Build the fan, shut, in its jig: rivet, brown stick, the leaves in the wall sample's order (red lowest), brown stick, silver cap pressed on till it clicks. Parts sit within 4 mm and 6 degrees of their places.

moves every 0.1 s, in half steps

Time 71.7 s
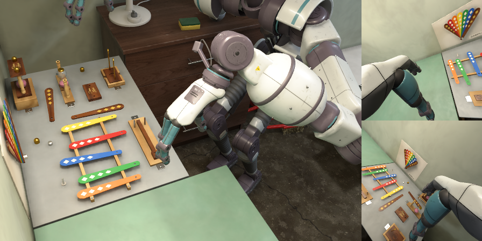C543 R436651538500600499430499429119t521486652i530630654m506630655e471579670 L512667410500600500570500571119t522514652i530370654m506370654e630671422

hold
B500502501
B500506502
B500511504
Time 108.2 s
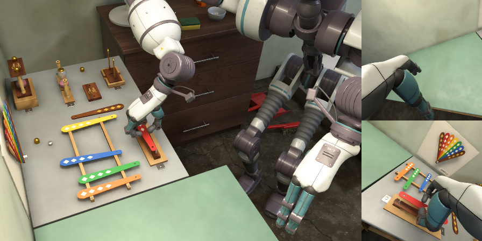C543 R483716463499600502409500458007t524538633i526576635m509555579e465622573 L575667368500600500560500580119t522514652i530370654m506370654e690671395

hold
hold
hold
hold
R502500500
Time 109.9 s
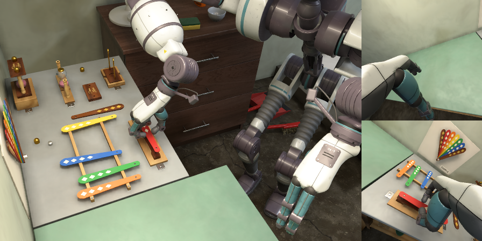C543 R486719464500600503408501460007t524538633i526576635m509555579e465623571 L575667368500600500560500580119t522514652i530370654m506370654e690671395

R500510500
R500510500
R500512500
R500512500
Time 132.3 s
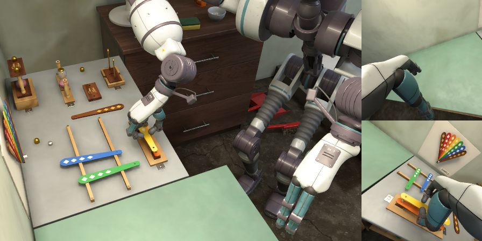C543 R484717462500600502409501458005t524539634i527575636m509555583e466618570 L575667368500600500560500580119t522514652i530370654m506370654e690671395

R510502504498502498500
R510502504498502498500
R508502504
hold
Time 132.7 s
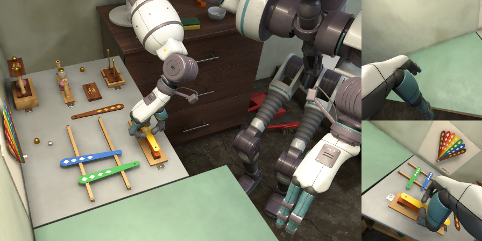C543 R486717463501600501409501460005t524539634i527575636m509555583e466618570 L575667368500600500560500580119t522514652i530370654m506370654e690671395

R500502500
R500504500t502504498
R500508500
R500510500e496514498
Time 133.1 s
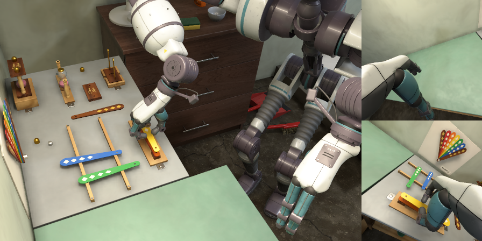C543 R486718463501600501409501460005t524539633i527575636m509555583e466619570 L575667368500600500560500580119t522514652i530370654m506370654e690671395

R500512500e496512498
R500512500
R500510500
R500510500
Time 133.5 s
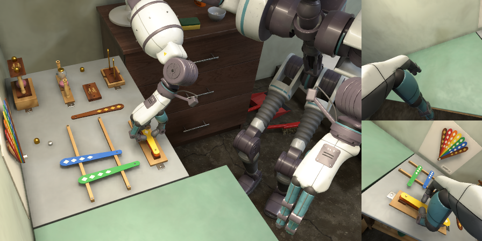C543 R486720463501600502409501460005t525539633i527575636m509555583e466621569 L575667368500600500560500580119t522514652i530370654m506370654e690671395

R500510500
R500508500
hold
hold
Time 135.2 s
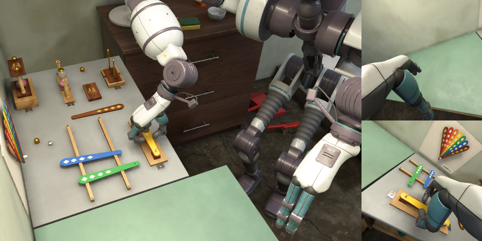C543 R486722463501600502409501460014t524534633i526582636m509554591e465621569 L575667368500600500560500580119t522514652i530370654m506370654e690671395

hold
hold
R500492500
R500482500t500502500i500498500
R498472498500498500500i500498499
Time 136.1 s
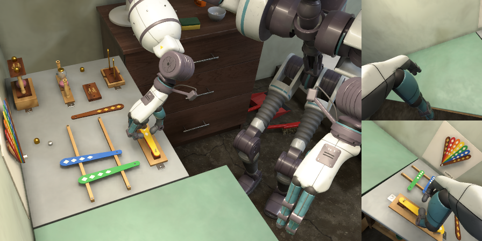C543 R484715460500600502415501447010t524537633i526579635m508554593e466619573 L575667368500600500560500580119t522514652i530370654m506370654e691671395

R470500463498448498500t500499500i500501500m500500501
R468502461498442498500t500500501m500500502e495520528
R468502459498440500500t500499501m500500502e495518522
R468502459498440500500e497512512
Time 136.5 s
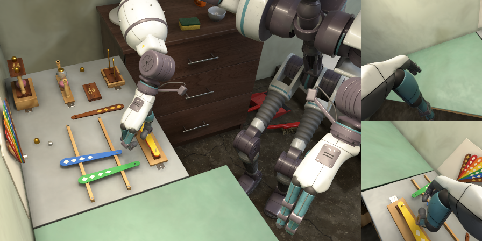C543 R479715453500600502439501421010t524537633i526579635m508554593e465622578 L575667368500600500560500580119t522514652i530370654m506370654e690671395

R468500459498440498500e498506502
R470500463498444498500e501494488
R470500465498448498500
R472500465496452498500
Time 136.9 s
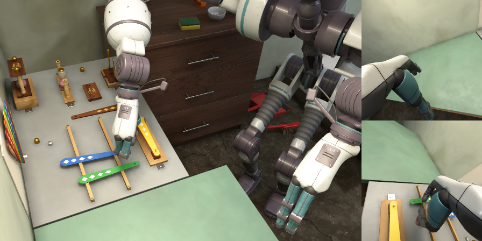C543 R472715444499600502482501402010t524537634i526580635m508554593e465621575 L575667368500600500560500580119t522514652i530370654m506370654e690671395

R474500465496452498500e485552489
R475502469498452498500e481574487
R473508469500452498500
R472512467500450500500
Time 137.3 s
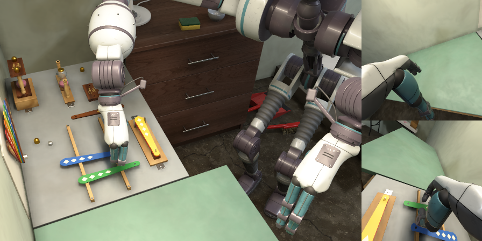C543 R466716437500600500517500401010t524537634i526580635m508554593e462633571 L575667368500600500560500580119t522514652i530370654m506370654e690671395

R479514469498456500500
R487520479498468498500
R491518488498482500500
R496512496500492500500
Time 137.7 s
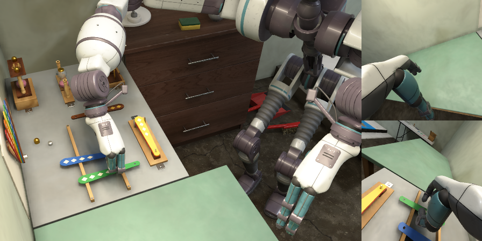C543 R463719431500600499541499409010t524537634i526580635m508554593e462641564 L575667368500600500560500580119t522514652i530370654m506370654e690671395

R498506500
hold
hold
R500500500
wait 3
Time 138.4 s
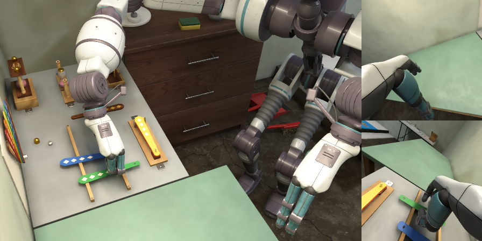C543 R463720431500600499542499409010t524537634i526580635m508554593e462642563 L575667368500600500560500580119t522514652i530370654m506370654e690671395

R500506500
R500510500
R500520500
R500524498
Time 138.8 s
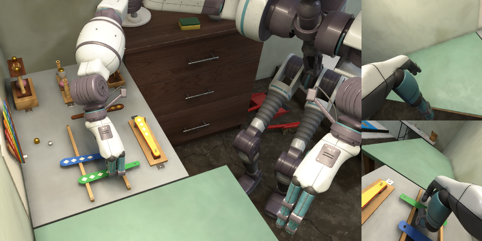C543 R463723431500600499541499409010t524537634i526580635m508554593e461643563 L575667368500600500560500580119t522514652i530370654m506370654e690671395

R500522500
R500514500
R500508500
hold
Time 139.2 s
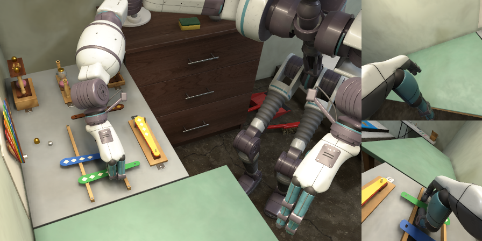C543 R463726431500600499541499409010t524537634i526580635m508554593e461644562 L575667368500600500560500580119t522514652i530370654m506370654e690671395

hold
Rt500503500i500499500
Rt500506499i501495500
hold
Rt500503500i501495500
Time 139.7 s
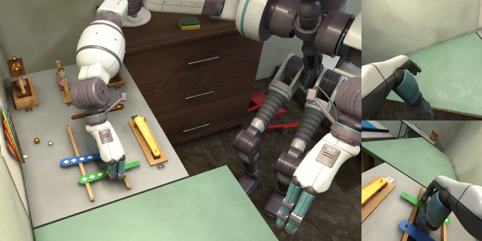C543 R463725431500600499541499409005t524540633i527577635m508554593e461644562 L575667368500600500560500580119t522514652i530370654m506370654e690671395

Rt500499499i500499499
Rt500501498i500498498m500500497
Rm500499496
Rt500503499i500497499m500500496
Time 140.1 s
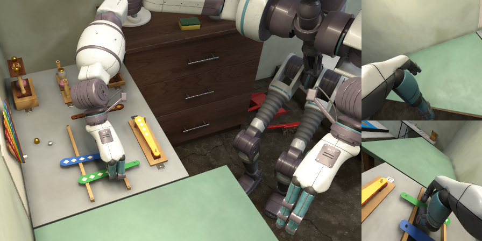C543 R463726431500600499541499409005t524540632i527576635m509554590e461644562 L575667368500600500560500580119t522514652i530370654m506370654e690671395

Rm500500496
Rm500500496
Rm500500496
R500498500
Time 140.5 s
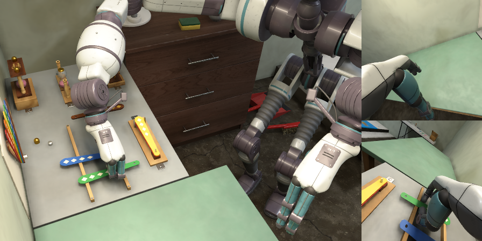C543 R463726431500600499541499409005t524540633i526576635m509554585e461644562 L575667368500600500560500580119t522514652i530370654m506370654e690671395

R500482500t501504499m500501497
R502462502
R504432504500506502500
R506410508500514502500
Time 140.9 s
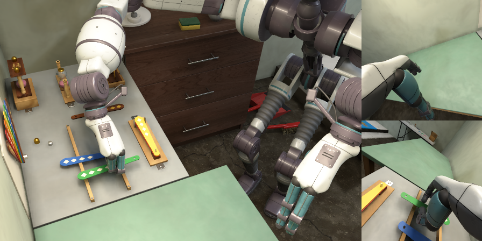C543 R463718432499600499540500408005t524540633i526576635m509555582e462640564 L575667368500600500560500580119t522514652i530370654m506370654e690671395

R511398518500526500500
R517408525500538500500
R521434531500546502500e512438551
R526464535500552502500
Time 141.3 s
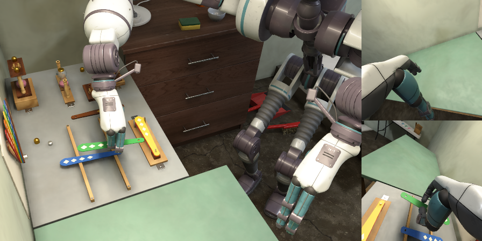C543 R466699437498600499515500401005t524540633i526576635m509555582e464626574 L575667368500600500560500580119t522514652i530370654m506370654e690671395

R526486537500554500500
R526494535500554500500
R526498537502556500500e515458521
R528498537502558502500e511472514
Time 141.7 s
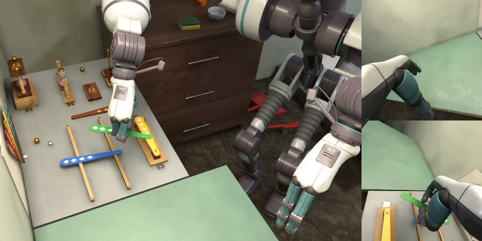C543 R471697444499600500480499402005t524540633i526576635m509555582e467616581 L575667368500600500560500580119t522514652i530370654m506370654e690671395

R528500537502560502500e508476506
R528506539502562502500
R528518539502562502500
R530540539502562502500
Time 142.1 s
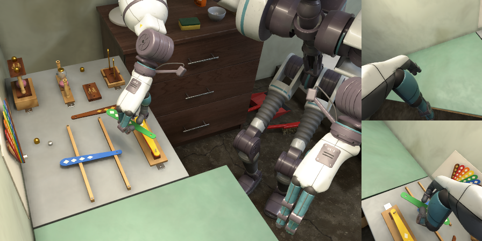C543 R478699453498600501435500424005t524540633i526576635m509555582e469611581 L575667368500600500560500580119t522514652i530370654m506370654e690671395

R528562537502558500500
R524574533502550500500
R517568525502538502500
R513550515504524502500
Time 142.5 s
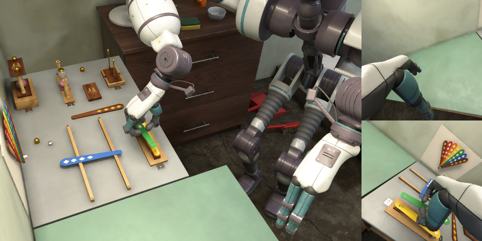C543 R483712460499600501412500452005t524540633i526576635m509555582e468612572 L575667368500600500560500580119t522514652i530370654m506370654e690671395

R506530510504514500500
R502514504
hold
R502500500500500500500
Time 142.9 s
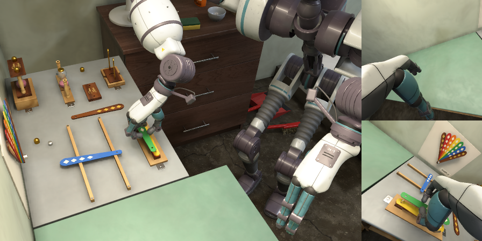C543 R483716461499600503409500458005t524540633i526576635m509555582e468613568 L575667368500600500560500580119t522514652i530370654m506370654e691671396

hold
R500500500
hold
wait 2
R502502502
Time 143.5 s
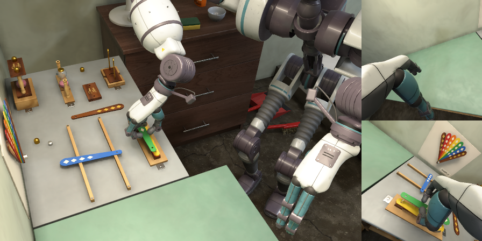C543 R484716461499600503409500458005t524540633i526576635m509555582e468613568 L575667368500600500560500580119t522514652i530370654m506370654e691671396

R504502502500502498500
R506502504
R508502504500502498500
R510504506500504498500
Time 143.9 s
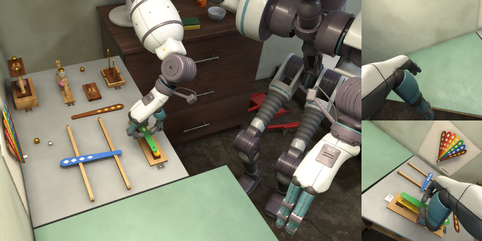C543 R485717462501600502409502459005t524540633i526576635m509555582e468613568 L575667368500600500560500580119t522514652i530370654m506370654e691671396

R510504504
R506502504
R504502502500500498500
hold
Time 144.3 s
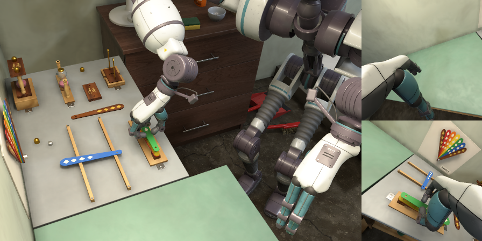C543 R486718463502600502408503460005t524540633i526576635m509555582e468613568 L575667368500600500560500580119t522514652i530370654m506370654e691671396

R500504500e498508500
R500506500e498510498
R500510500
R500510500
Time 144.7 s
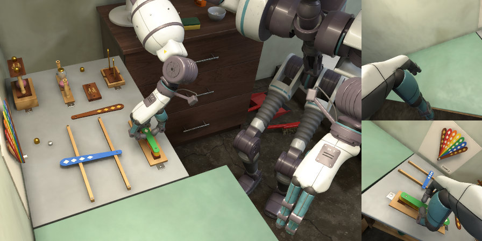C543 R486719463502600502408503460005t524540633i526576635m509555582e468615568 L575667368500600500560500580119t522514652i530370654m506370654e690671395

R500510500
R500510500
R500510500
R500508500
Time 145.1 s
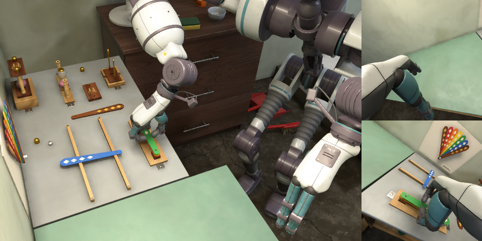C543 R486721463502600502408503460005t524540633i526576635m509555582e467615567 L575667368500600500560500580119t522514652i530370654m506370654e690671395

R500506500
hold
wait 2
Rt500502499i500498499
Rt500501500i500499500
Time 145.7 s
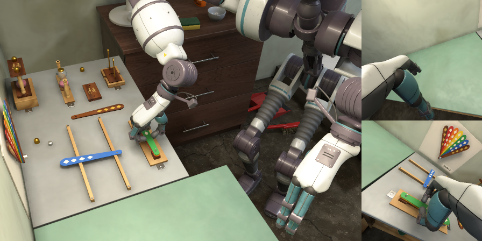C543 R486722463502600502408503460005t524540633i526576635m509555582e467616567 L575667368500600500560500580119t522514652i530370654m506370654e690671395

Rt500499500i500501500
hold
Rt500498500i500502500
Rt500498500i500502500
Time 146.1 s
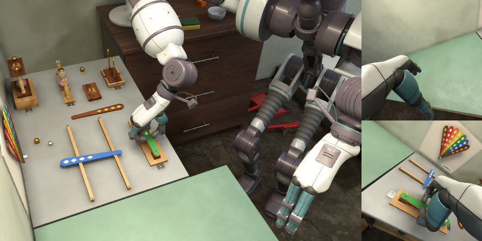C543 R486722463502600502408503460007t524539633i526577635m509555582e467616567 L575667368500600500560500580119t522514652i530370654m506370654e690671395

Rt500495500i499505500m500500501
Rt500496500m500499505
Rm500500507
Rm500500507
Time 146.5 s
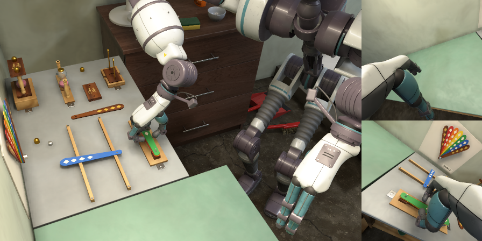C543 R486722463502600502408503460013t524535633i526582635m509554587e467616567 L575667368500600500560500580119t522514652i530370654m506370654e690671395

Rm500500505
Rm500500503
Rm500500502
hold
hold
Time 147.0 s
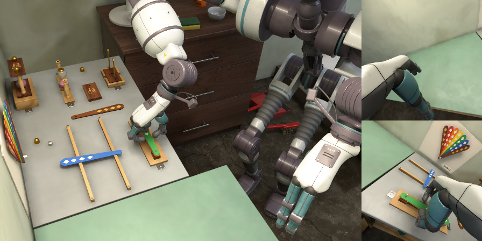C543 R486722463502600502408503460014t524534633i526582635m509554592e467616567 L575667368500600500560500580119t522514652i530370654m506370654e690671395

R500482500
R500462500t500502500i500498500
R496434498500498500500t500501500i500499500
R492414496500492500500t500503499i500497499m500500498
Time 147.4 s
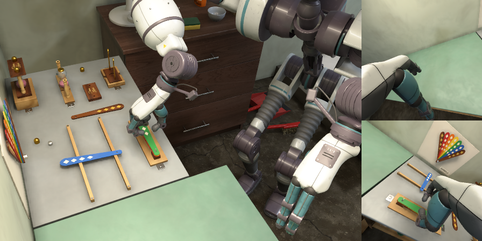C543 R486712462502600502409503459012t524536633i526581635m509554592e469612570 L575667368500600500560500580119t522514652i530370654m506370654e690671395

R482412491500480500500t500499500i500500501m500500501
R469424487500468500500t500501500i500498500m500500499e503496558
R455454482500456500500t500500501i500499500m500500501
R447482478498448500500t501500500
